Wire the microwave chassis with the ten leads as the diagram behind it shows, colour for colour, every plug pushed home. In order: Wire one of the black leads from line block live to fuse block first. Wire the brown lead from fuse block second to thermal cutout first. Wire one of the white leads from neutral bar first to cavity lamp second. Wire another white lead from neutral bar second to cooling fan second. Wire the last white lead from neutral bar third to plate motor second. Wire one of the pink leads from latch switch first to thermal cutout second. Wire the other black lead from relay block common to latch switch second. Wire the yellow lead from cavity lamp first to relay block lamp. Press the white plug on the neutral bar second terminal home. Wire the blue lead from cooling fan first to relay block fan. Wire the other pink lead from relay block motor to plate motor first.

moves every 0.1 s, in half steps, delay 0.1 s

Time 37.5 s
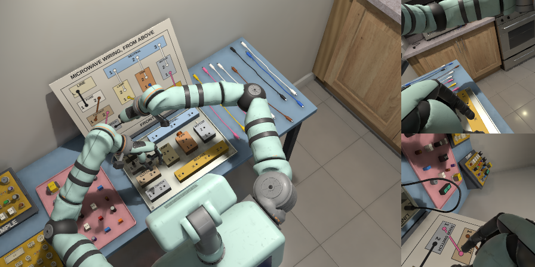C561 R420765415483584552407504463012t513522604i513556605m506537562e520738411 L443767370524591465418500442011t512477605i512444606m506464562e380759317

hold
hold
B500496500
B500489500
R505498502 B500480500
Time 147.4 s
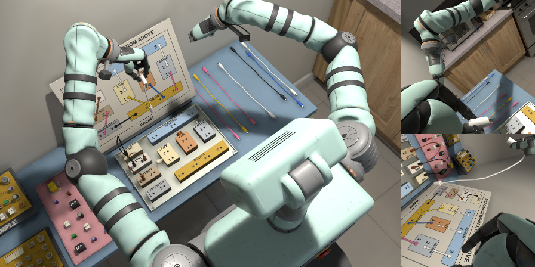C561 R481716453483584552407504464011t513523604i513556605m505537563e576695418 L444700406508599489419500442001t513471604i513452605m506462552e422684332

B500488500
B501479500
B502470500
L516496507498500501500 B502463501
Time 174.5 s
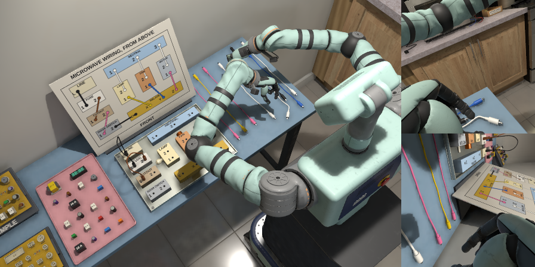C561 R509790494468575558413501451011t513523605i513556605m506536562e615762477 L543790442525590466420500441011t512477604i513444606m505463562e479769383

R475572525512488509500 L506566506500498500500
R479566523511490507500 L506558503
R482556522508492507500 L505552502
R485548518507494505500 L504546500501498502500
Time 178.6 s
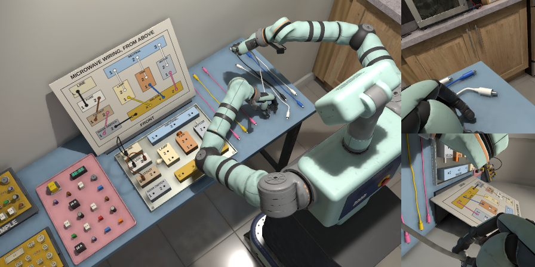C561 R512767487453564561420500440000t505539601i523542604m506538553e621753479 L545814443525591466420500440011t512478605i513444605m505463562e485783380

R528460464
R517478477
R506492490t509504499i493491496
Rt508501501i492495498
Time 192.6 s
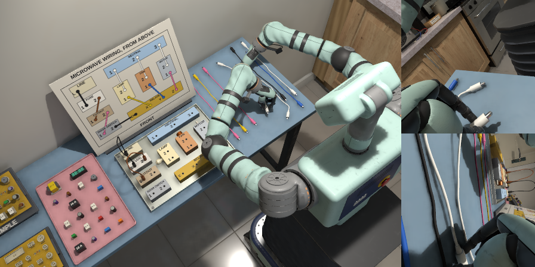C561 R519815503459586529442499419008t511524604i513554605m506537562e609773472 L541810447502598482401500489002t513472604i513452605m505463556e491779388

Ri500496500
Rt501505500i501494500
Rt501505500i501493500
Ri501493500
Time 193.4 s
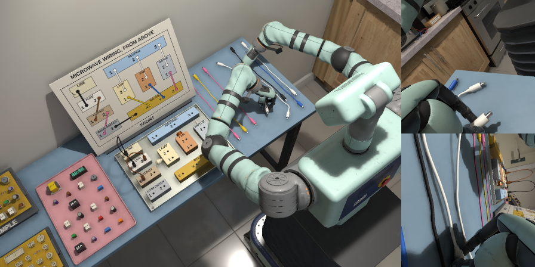C561 R518815503458586529442499419001t513530605i513551606m506537562e609773472 L541810447502598482401500489002t513472604i513452605m505463556e491779388

Rm500500497
Rm500500497
hold
Rm500500497
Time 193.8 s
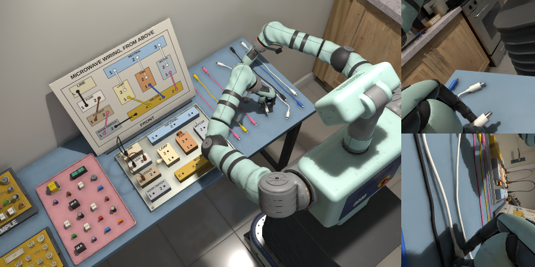C561 R518815503458586529442499419000t513531604i513550606m506537558e609773472 L541810447502598482401500489002t513472604i513452605m505463556e491779388

hold
R503502498
R503492498m500500498
R503482501
R502472499t501509497i502490497m500500498
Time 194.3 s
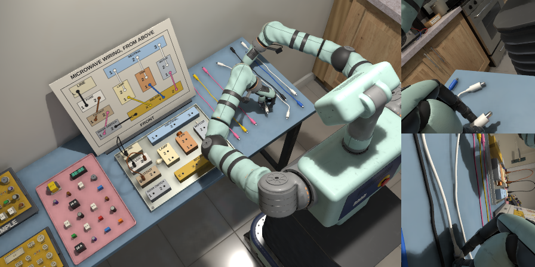C561 R518815503459586529442499419000t513530604i513549605m506537555e610773472 L541810447502598482401500489002t513472604i513452605m505463556e491779388

R502472495t500506498i501493498m500501499
R502480495t501505499i501494499m500501500
Ri501494498m500500502
hold
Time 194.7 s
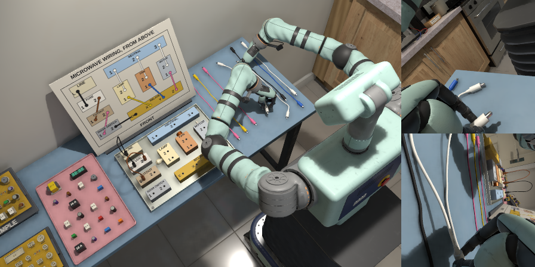C561 R519810503459586529442500419001t513530605i513550606m506538554e610771473 L541810447502598482401500489002t513472604i513452605m505463556e491779388

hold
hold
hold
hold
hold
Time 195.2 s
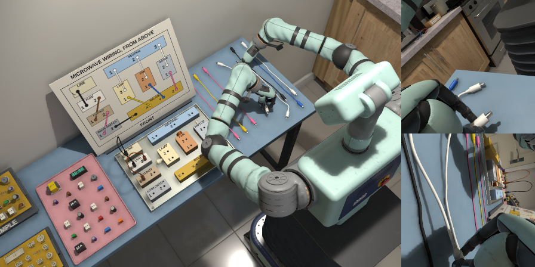C561 R519811503459586529442500419001t513529605i514549606m506537555e610771473 L541810447502598482401500489002t513472604i513452605m505463556e491779388

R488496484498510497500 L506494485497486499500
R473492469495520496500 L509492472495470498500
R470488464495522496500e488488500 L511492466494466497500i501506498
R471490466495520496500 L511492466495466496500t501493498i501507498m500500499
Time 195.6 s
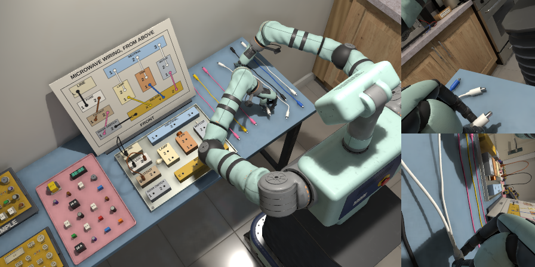C561 R515810499464588531434499425001t513529605i514549605m506537555e610771473 L542810444505598480403500475000t513470604i514453605m505463556e488780385

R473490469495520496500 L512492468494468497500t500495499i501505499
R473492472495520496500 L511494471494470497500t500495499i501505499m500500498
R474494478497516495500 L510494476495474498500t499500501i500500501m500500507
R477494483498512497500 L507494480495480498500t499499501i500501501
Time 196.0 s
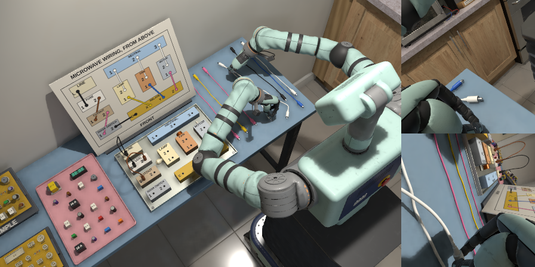C561 R509809493472590532423499436001t513529605i514549605m506537555e607768473 L545808437512597478412500452000t514466603i515457604m505463555e483783377

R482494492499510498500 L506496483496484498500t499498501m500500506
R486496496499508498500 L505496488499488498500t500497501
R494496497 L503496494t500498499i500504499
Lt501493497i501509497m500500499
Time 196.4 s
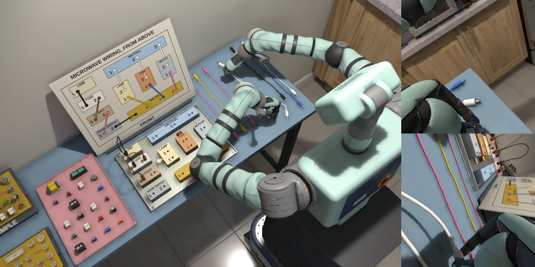C561 R505809492476591533419500441001t513529605i514549605m506537555e603766472 L546808434516596478418500443000t513467605i514456606m505463562e481784373

Lt500495498i500505498m500500498
R503494498i500496499m500500501 L502494499i501505498m500500497
R513462490503506501500t500502499i500498499 L498466501497500499500t500497499i500501499m500500499
R524424482508512502500t500499500i500501500m500500499 L492428507494500497500t500503500i499493501m500500501
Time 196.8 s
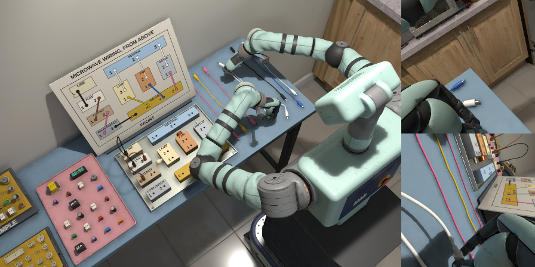C561 R505807492476591533419500442001t513529605i513550606m506537556e603766472 L546807434516596477418500443000t512468605i514460605m505463560e481784373

R531404478511516503500m500500499 L491408508492500493500t500509499i498485501m500500503
R533400477511516503500t500498500i500502500 L492406507492500493500t500510500i498482502
R533400477508516502500t500497500i500502500 L492408509492500493500t500507500i499488500
R531400478508516502500t500494500i499506500m500499502 L492408509492500493500i500495499
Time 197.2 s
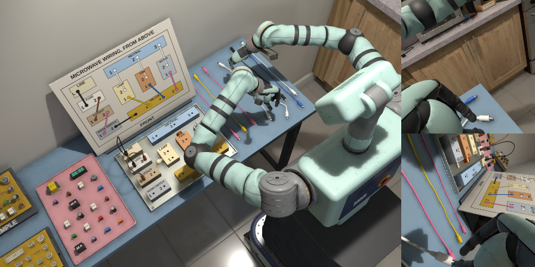C561 R512787488479588543412502452004t513528605i513551605m506537555e612756477 L544787436520594472418500443008t512476605i513446606m505463562e477771379

R529400479510516501500m500498503 L491408508492500493500i500500499e498444524
R531402478510516501500m500498504 L491410508492500493500e501446522
R521434484505512502500i500501500 L495438503494500497500e503464514
R508472493 L500474500e503484505
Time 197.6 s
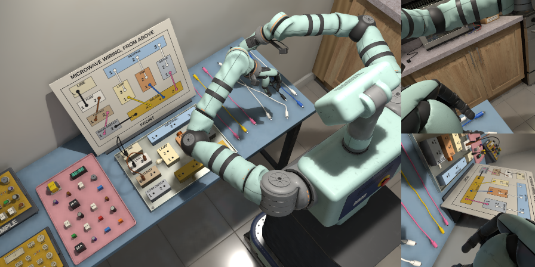C561 R518767484483584552407504463011t513522605i513556606m506535559e617743479 L542768438524591466418500442011t512477605i513444605m505463563e476758384

R501492497m499500502
hold
hold
Rm500501501
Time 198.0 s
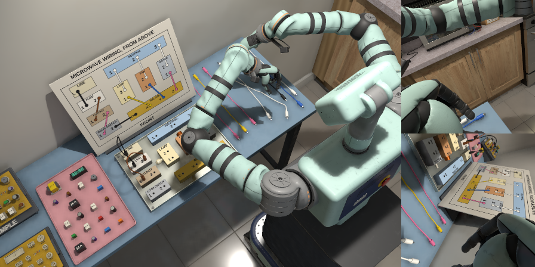C561 R519765484483584552407504464011t513522605i513556606m505535560e618741479 L542767439524591465418500443011t512477605i513444605m505463563e476756384

R502496496
L502498496
Rm500501501
hold
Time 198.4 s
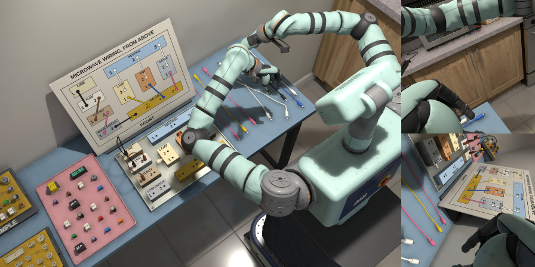C561 R519765483483584552407504464011t513522605i513556606m505536562e618741479 L542767438524591465418500443011t512477605i513444605m505463563e476756384

Rm500501501 L501498497
hold
R498510504503496501500 L500510500
R485544518508484507500 L500542504500504500500
R477574532510474510500 L499566507500510500500
R473582538511470512500 L499574510500510500500
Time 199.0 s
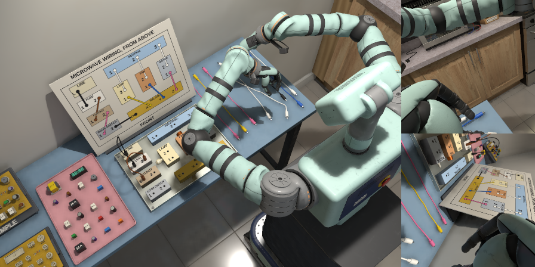C561 R517770485479582553409503459012t513522605i513556606m505536562e618745479 L542772439524591465417500444011t512477605i513444605m505463563e477759384

R473582538512470514500 L501574511500510500500
R474582535512470514500 L502574508500510500500
R473580534511470512500 L501574506501510502500
R473578534511472512500 L499570507503510501500
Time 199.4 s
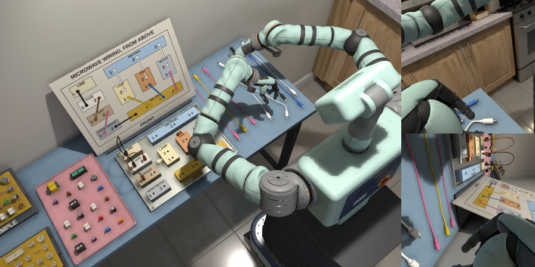C561 R510789494459575552421500439012t513522605i513556606m505536562e617760477 L542789442521590462413500451011t512477605i513444605m505463563e481769385

R475574533511476512500 L501566506502508499500
R477566529509480508500 L500560504501506502500
R482558524508484507500 L501554502501506502500
R483548519508488507500 L502548499
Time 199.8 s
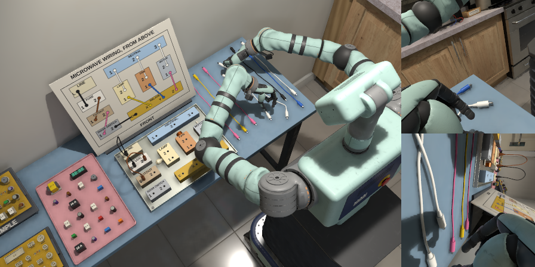C561 R504805502445568548434499425012t513522605i513556606m505536562e609772472 L542805443519590462410500456011t512477605i513444605m505463563e486776385

R486540512505492504500 L504542495500504500500
R489530509 L503532494e514526497
R493520504503498501500 L503522494e510522494
R497508499
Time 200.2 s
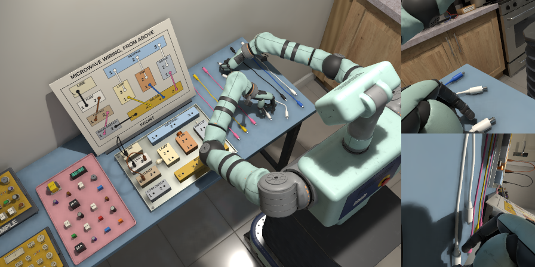C561 R500815506439565546439499421012t513522605i513556606m505536562e601777466 L542815443518590461409500459011t512477605i513444605m505463563e489782384

Rt501500500 L500502496
L501502497
Lt500501500
L501502497t500501500
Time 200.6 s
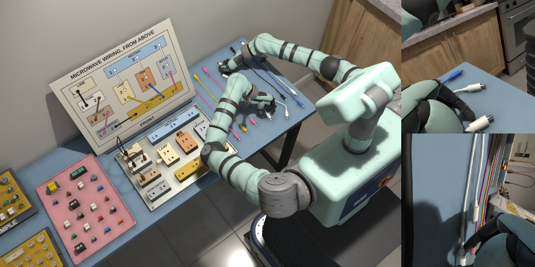C561 R500816506439564547440500420012t512522605i512556605m505536562e599777466 L542816443517590461409500459011t513477604i513444605m505463563e490783384

R502500496
Rt501506500i501495500
hold
R503500498t501507500i501494500
Rt501506500i501493500 Li500499500
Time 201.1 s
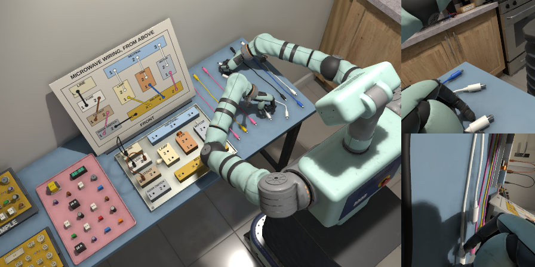C561 R500816506439564547440500420008t512525605i512555606m505536562e600777466 L542816443517591461409500459011t513477604i513444605m505463563e490783384

Rt501506499i501492499
Rt500506499i501490499
Rt500503500
Rt501506498i502489497m500500499
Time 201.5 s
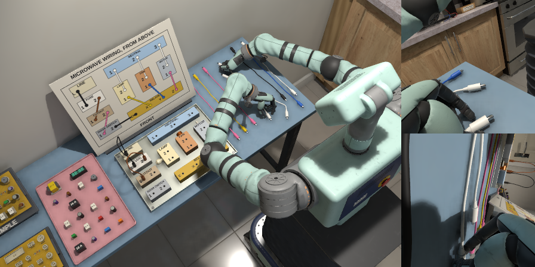C561 R500816505438564547440500420001t512531605i513552607m505537562e600777466 L542816443517591461409500459011t513477604i513444605m505463563e490783384

Rt502512496i503484494m500500497
Rt502517493i504480492
Rm500500497
Ri502480492m500500497 Lt500502501
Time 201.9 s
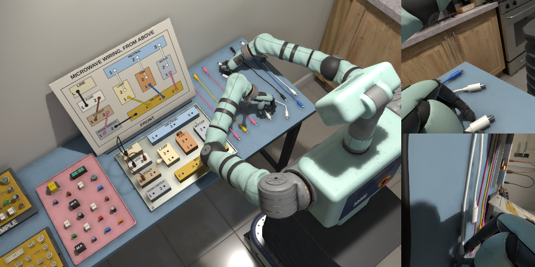C561 R499815506438563547440500420000t513532605i514550607m505537560e600777466 L542816443517591461409500459011t513477604i513444605m505463563e490783384

Li499500500
Rm500500497
hold
R508510502500502496500 L500502500500498500500
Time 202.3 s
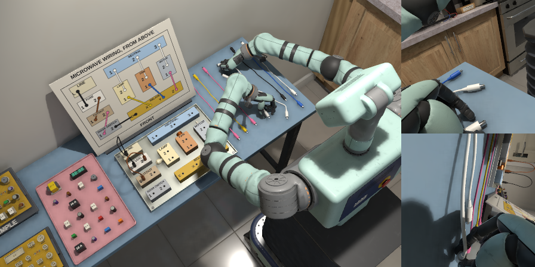C561 R499814505438563547440499420000t506534603i521545606m505537557e600777466 L542816442517591461409500459010t513477605i512444605m505463563e490783384

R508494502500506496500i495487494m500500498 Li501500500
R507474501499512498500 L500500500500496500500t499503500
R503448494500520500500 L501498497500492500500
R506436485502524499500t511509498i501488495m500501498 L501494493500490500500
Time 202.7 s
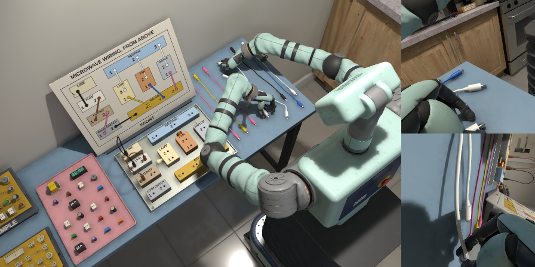C561 R500812506441564549436500423000t503534602i515547606m505537554e603776468 L542816443518591461409500458011t515477605i513444605m505463563e489783384

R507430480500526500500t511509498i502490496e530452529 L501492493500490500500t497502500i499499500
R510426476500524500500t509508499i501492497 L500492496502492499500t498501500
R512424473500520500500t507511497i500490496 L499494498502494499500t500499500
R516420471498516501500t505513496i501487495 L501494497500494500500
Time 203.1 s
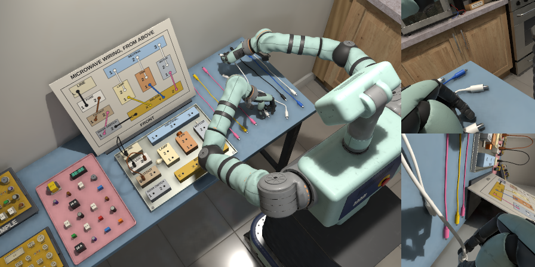C561 R502796502453564561421501438000t507530604i514548606m505538553e612764475 L542815443521591463413500451013t512479605i513444605m505463563e487784381

R520418466498510501500t503516495i502486495
R524416461500506500500t502514496i502487496 L501498497500498500500t501499500
R528416456t503515495i502486495
R531418453t504516495i502484494
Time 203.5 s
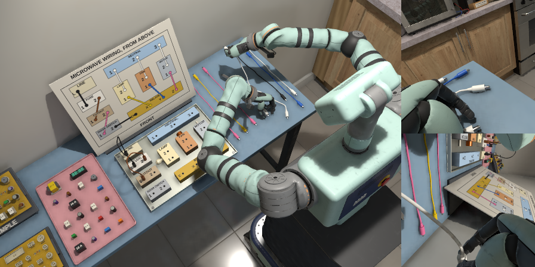C561 R506780496457563564417500444000t506531604i514548606m505538552e616758478 L542815442522591464414500449012t512478605i513444605m505463563e487784381

R531426450t505517494i503483493
R532434452
R527450459
R521468468t511513496
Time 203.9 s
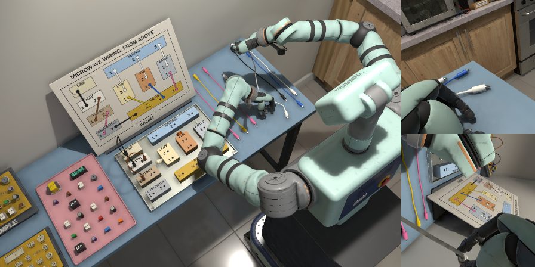C561 R513764485457563564417500444000t503536602i520543605m505538552e621750480 L542815442522591464414500449012t513478605i513444605m505463563e487784380

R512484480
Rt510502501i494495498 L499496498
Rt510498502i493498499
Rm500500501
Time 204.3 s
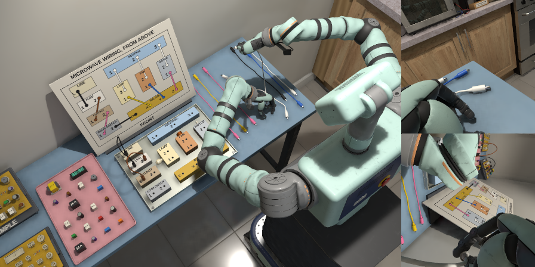C561 R516760481457564564417500444000t503541600i520542605m505538552e622747480 L542814442522591464414500449012t513478605i513444605m505463563e487784381

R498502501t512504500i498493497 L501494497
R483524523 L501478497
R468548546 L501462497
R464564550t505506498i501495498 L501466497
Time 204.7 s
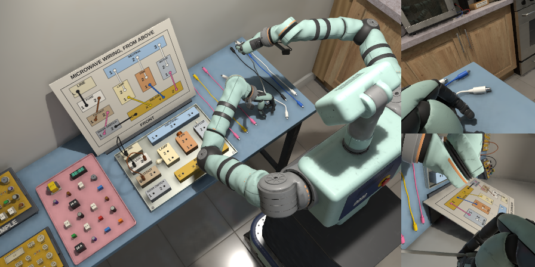C561 R514763484457564564417500444000t509535603i514542604m505538553e621749480 L542812442522591464414500449012t513478605i513444605m505463563e486783381

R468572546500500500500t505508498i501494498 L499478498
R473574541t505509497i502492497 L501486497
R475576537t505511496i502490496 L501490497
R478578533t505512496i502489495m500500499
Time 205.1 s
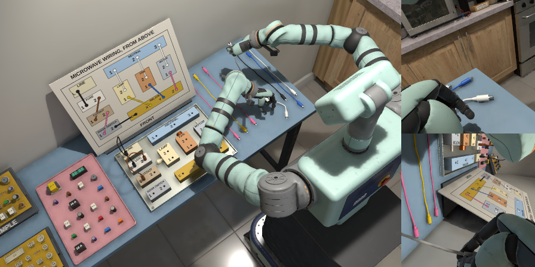C561 R507779495457565563417500444000t509536603i515542605m505538553e616757478 L542807442522591464414500449012t513478605i513444605m505463563e485780382

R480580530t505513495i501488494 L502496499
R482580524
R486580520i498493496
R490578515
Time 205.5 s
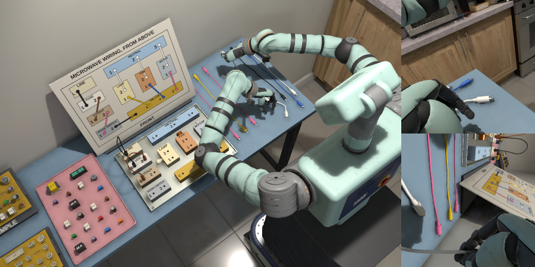C561 R502797502457565563417500444000t508541602i516537603m505538552e610766474 L542807443522591464414500449012t513478605i513444605m505463563e485780382

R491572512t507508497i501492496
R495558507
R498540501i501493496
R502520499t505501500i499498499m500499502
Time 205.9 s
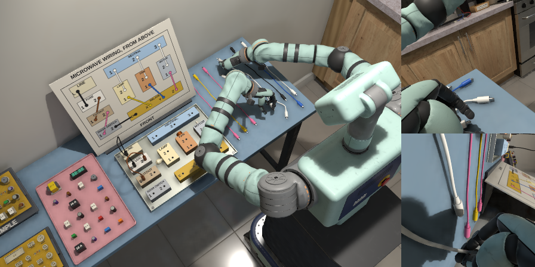C561 R499813505457564563417500444000t508541601i517537603m505538552e606773471 L542807443522591464414500449012t513478605i513444605m505463563e485780382

Rt505490502i498509502m500498506
Rt505482503i497518503m500500507
Rt505483503i497518503m500501506
Rm500500505
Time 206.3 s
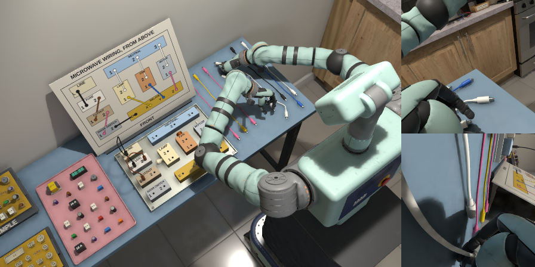C561 R499816506457564564417500444000t508536602i515541603m505536557e605774470 L542807443522591464414500449012t513478605i513444605m505463563e485780382

Ri499507501m500500502
Rt501498500i500502500m500500501
Rm500500501
hold
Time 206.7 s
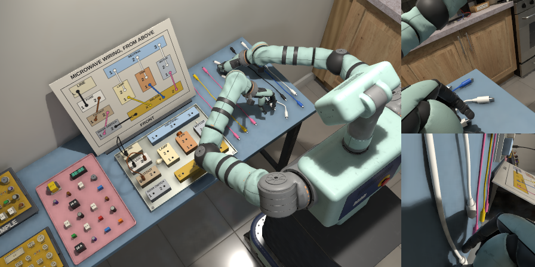C561 R499816506457564564417500444011t512523605i513556606m505537561e605774470 L542807443522591464414500449012t513478605i513444605m505463563e485780382

hold
hold
hold
R506476490 L500474500
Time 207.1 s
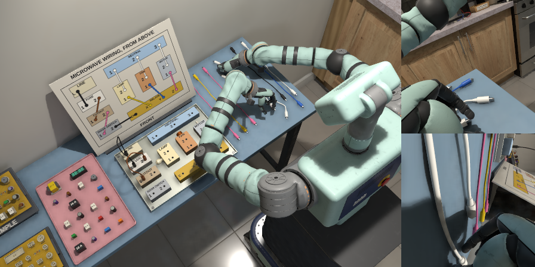C561 R499816506457564564417500444011t513523604i513556605m505537562e605774470 L542807443522591464414500449012t513478605i513444605m505463563e485780382

R511454482 L498452501
R517438477496504498500 L497442499
R523430471493506495500 L500440496500498500500
R527424466490508494500 L501440493500496500500
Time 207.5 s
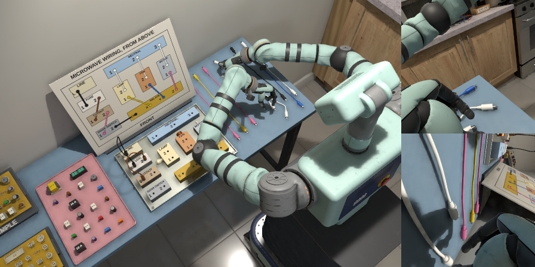C561 R501807503459565564416500445011t513523604i513556606m505537562e609771472 L541799443522591464414500449012t513478605i513444605m505463563e483775383

R529418465489510493500 L501438493500496500500
R531414462487512489500 L501436490500496500500
R535412460484512488500 L502436487499496498500
R536410459484514488500 L501436486499496498500
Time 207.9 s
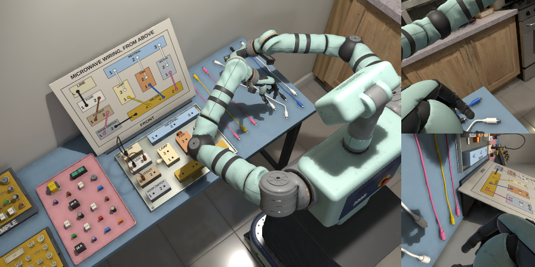C561 R508791495467572561412501452011t513523604i513556606m505537562e614763476 L542785442522591465416500446012t513478605i513444605m505463563e480767384

R535408457485514490500 L501436486500496500500
R535408457484514488500 L501436486500496500500
R534416462484512488500 L502442487500496500500e495470503
R520448475 L502464492e499486503
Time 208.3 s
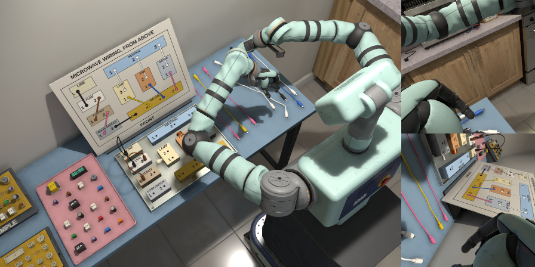C561 R516771486479581555408503461011t513523604i513556606m505537562e617749479 L542772439524591466418500443012t513478605i513444605m505463563e477758384

R506480490496502498500 L502486496
hold
hold
hold
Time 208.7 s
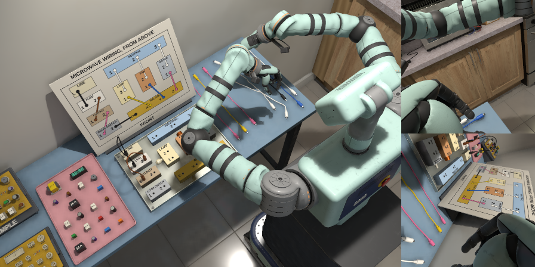C561 R519765483483584552407504464011t513523604i513556606m505537562e617743479 L542767438524591466418500442012t513478605i513444605m505463563e476756384

R502496496
hold
R503496498
hold
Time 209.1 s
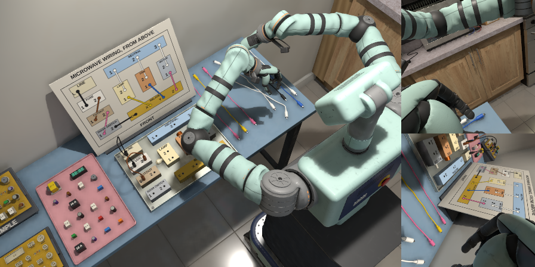C561 R519765483483584552407504464011t513523604i513556606m505537562e617743479 L542767438524591466418500443012t513478605i513444605m505463563e476756384

hold
hold
R489528513505488504500 L503526510500502500500
R475558528508474509500 L506554519500504500500
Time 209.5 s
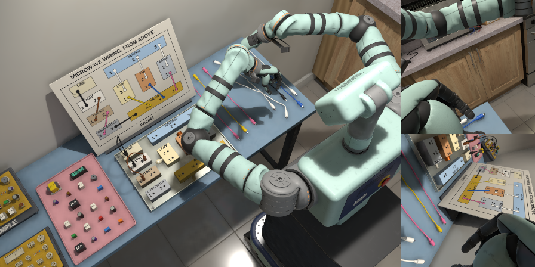C561 R518766484482583552407503462011t513523604i513556606m505537562e618743479 L542768439524591466418500443012t513478605i513444605m505463563e476756384

R471570537508470509500 L508564526500506500500
R472570539510470510500 L506562527500506500500
R471568535511470512500 L507562524500506500500
R470566533511470512500 L508562523501506502500
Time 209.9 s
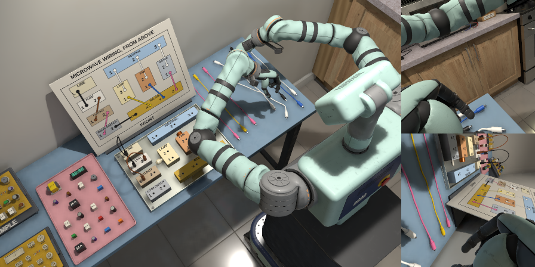C561 R511782492464578551418500443011t513523604i513556606m505537562e617756478 L543783445523590464415500447012t513478605i513444605m505463563e481764387

R471568535510470510500 L508560523503504501500
R471568535509470511500 L507560521503504501500
R470564533509472511500 L507560521501506502500
R472562532510474510500 L506558519
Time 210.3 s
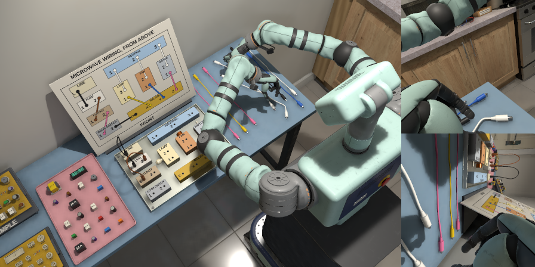C561 R504797501447571546433499425011t513523604i513556606m505537562e610768474 L545797450521590463413500450012t513478605i513444605m505463563e487771390

R476556527509478508500 L506552515502504499500
R478548522507484508500 L504546511
R480540518506488506500 L504540507501502502500
R485532511505490504500 L505536502501502502500
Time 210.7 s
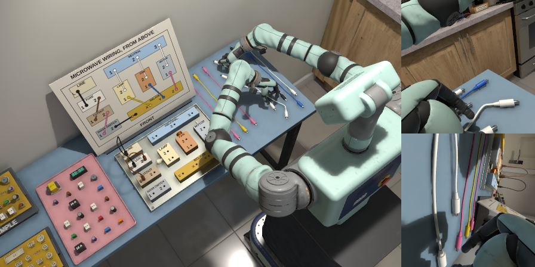C561 R498809507436565540446499416011t513523604i513556606m505537562e597772467 L546809454521590462412500453012t513478605i513444605m505463563e494776392

R493518499 L504530495
R500504491 L503524494
L503514494
R505494493
